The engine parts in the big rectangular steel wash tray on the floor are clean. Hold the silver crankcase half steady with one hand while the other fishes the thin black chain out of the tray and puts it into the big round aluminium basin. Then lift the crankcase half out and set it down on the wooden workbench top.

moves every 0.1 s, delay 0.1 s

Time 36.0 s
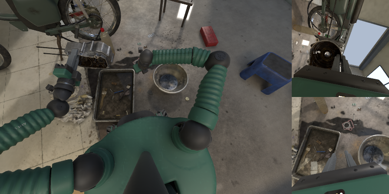C569 R494686371483593532588499548034e579605329 L424612351506498600499400498008e388577221 E483569

hold
hold
hold
L500494499
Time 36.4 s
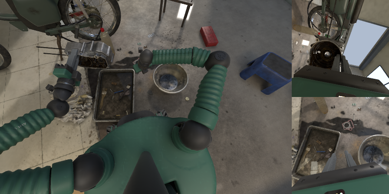C569 R494686371483593532588499548034e579605329 L424612351506498600499400498008e388577221 E483569

Re500499500 L500492499e495504502
L501490499e495503502
L502489499e496503503
Re500498501 L501489499502500497500e497498502
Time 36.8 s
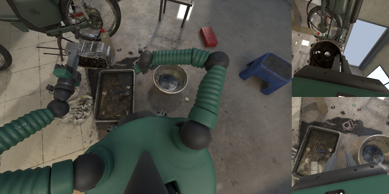C569 R494688371483593532588500548034e579606330 L423613351506498600499400498008e388578221 E483569

Re500496501 L500486499503500497500e497495502
Re499495501 L501485499e497495502
Re499495501 L501484500e497494501
Re499495501 L501482500503499497500e496491501
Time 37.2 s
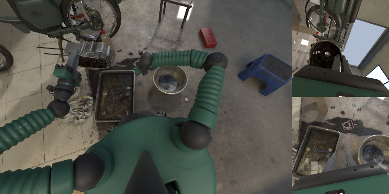C569 R494692371483593532588499548034e578608330 L424613351506497600498400497008e388578221 E483569

R500499499e499494501 L500480499e496491501
Re499494502 L501480499e496489499
Re499494501 L501478499e496488499
Re499494501 L501477500e496487499
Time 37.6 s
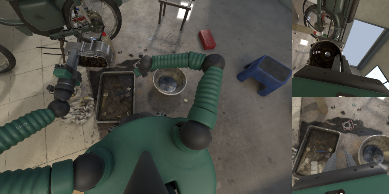C569 R493698371483593531588499548034e578612330 L423612351505497600497400497008e388578221 E483569

R501498500e499493501 L501476499e497487498
Re499494501 L501475499e498486497
Re498494501 L501477499e497487498
Re498494501 L501479500e495489500
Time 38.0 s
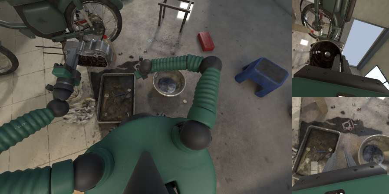C569 R494705371483593531588500548034e577616331 L424610351505497600497400497008e389577221 E483569

Re498494501 L501481500e495489501
Re498494501 L501480499e495489500
Re498494500 L501478499e495488499
Re498494500 L501478499e495488499
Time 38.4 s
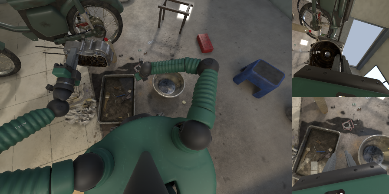C569 R494712371483593531588499548034e576620331 L423611351505497600497400497008e389577221 E483569

Re497494500 L501479499e496488499
Re497494500 L501480499e496489499
Re498495500 L501479499e496490499
Re498495500 L501480499e495489499
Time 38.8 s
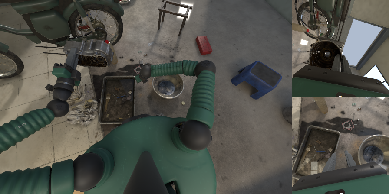C569 R494718371483593531588500548034e575624331 L424610351505497600497400497008e389576221 E483569

Re497494500 L501479499e495489500
Re497494499 L501479499e496489500
Re497494499 L501479499e496489499
Re497495499 L501481499e496490500
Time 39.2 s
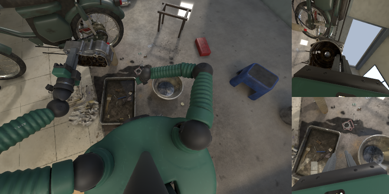C569 R494725371483593532588499548034e574628331 L423610351505497600497400497008e389576221 E483569

Re497495499 L501481500e495490501
Re497495499 L501480500e495490500
Re497494499 L501479499e496489499
Re497494499 L501480498e496490499
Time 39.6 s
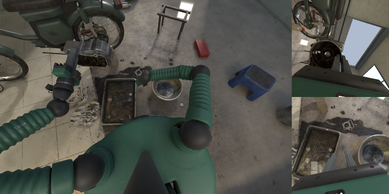C569 R494732371483593531588499548034e573632331 L423610351505497600497400497008e389577221 E483569

Re496495498 L501480499e496490499
Re496495498 L501481499e495491500
Re496494498 L501480499e495490500
Re496494498 L502480499e495489500
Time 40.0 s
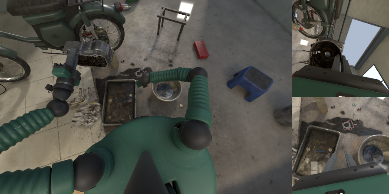C569 R494738371483593531588499548034e571636331 L423610351505497600497400497008e389577220 E483569

Re496494498 L501479499e496489500
Re496494497 L501479499e496489499
Re496494497 L501479499e496489499
Re495494497 L501480499e496489500
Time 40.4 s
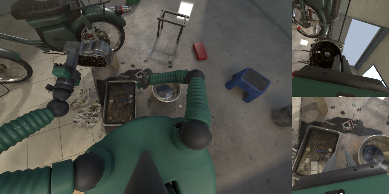C569 R494745371483593532588499548034e569640330 L423610351505497600497400497008e389577220 E483569

Re495494497 L501479499e496489500
R500497500e495494497 L502479499e496489500
Re495494497 L502480499e496490500
Re495494497 L502481499e495491500
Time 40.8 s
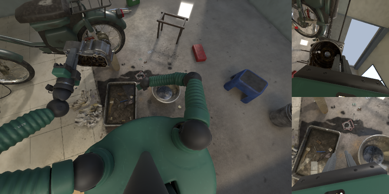C569 R494751371483593532588499548034e567644329 L424610351505497600497400497008e389577220 E483569

Re495494496 L501483499e494492500
Re495494496 L501484499e493492502
R500497499e495495496 L501486499e494494501
Re496496497 L501487499e495496500
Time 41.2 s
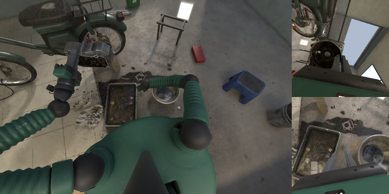C569 R494758371483593531588499548034e565649328 L424612351505496600497400497008e389578221 E483569

Re497497498 L501488499e496498499
Re498497499 L502489499e496500499
Re499498499 L502491499e496501499
Le495504501
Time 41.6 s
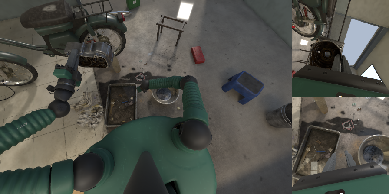C569 R494761371483593532588499548034e564650327 L423612351505497600497400497008e388577221 E483569

Le495505500
Le496505500
Le497505499
Le497505499
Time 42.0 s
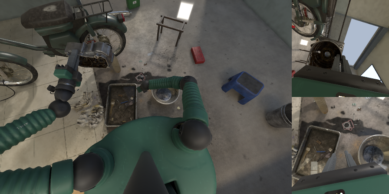C569 R494761371483593532588499548034e564650327 L424613351505497600497400497008e388578221 E483569

Le497505499
Le497505499
Le497505499
Le497505499 E494498
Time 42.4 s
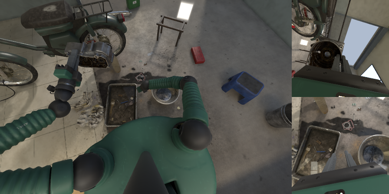C569 R494761371483593532588499548034e564650327 L424612351505497600497400497008e388578221 E483569

Le497505499 E475493
Le497505499 E446484
Le497505499 E413474
Le497505499 E384465
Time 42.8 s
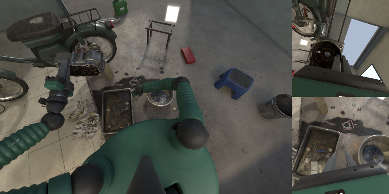C566 R475762368479593529580499560034e551651334 L408613337491496600498400496008e391578205 E475566

Le496505500 E364459
Le497505498 E355456
R500498500500500501500 Le497505498 E358457
Le498505497 E372462
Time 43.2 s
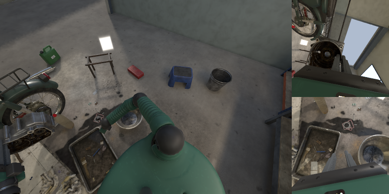C556 R407765327466593512533499594034e488653341 L368616264437496577500400496008e428581145 E441556

Le498505497 E397469
Le499505497 E429479
Le499505497
Le498504497
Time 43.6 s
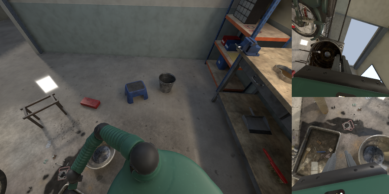C549 R377767275464593497490500599034e445656323 L368618203410496543502400496008e473583119 E416549

Le498505496
Le499505497
Le499505497
Le500505496
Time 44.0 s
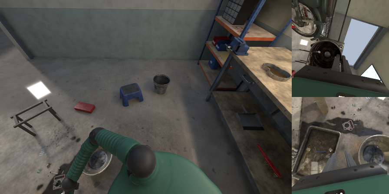C548 R375767271464593495487500599034e442656321 L369618198409497541502400496008e477583118 E414548

Le498505496
Le499505496
Le498505496
Le498505496
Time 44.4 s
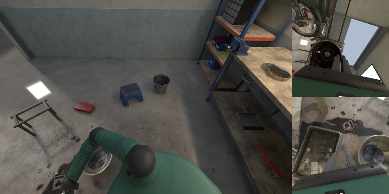C548 R375767271464593495487500599034e442656321 L369618198409496540502400496008e477583118 E414548

Re489485493 Le499505497
R501498500e478472486 Le500505497
Re476468480 Le500505497
Re478470476 Le500505497
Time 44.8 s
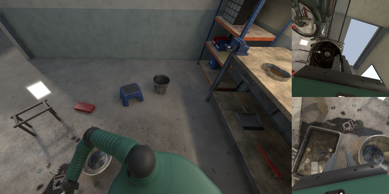C548 R375767271464593495487500599034e437650318 L369618198409496540502400496008e477583118 E414548

Re480472473 Le500505497
Re482475470 Le500505497
R500502500e488487474 L502491501e501502497
R499509498 L502484501
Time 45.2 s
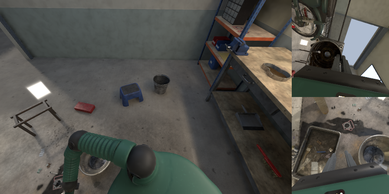C548 R375767271464593495487500599034e429638307 L369618198409497540502400496008e477583118 E414548

R498519494 L501472501e511478511
R496530491 L501461500e518464521
R494536489 L502456501e522461527
R494537489 L502455501503500502500e523466527
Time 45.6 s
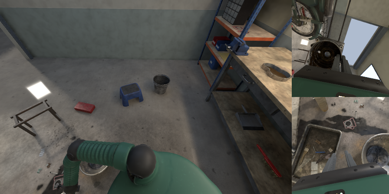C548 R373778268464593495487500599034e428645299 L369607198409497541501400496008e483573124 E414548

R495531491 L501460501e519476522
R496521492 L501469500e513485516
R497511495 L502480501e506492509
R499503499 L502489501e500498501
